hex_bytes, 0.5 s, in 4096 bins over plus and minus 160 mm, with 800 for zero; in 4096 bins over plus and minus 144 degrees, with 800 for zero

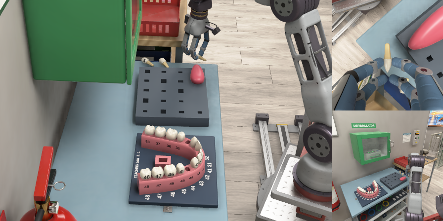R 129 1033 1720, -4 100 2, -62 -2 -79, 13, tips 19 -14 147, 18 15 147, -18 10 145, -18 -8 145. Base. Camera 1100, 2 60 80, 100 -3 0

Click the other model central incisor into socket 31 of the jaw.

93BA816A37BD885A73FFF800800800800800800800800800800800800800800800
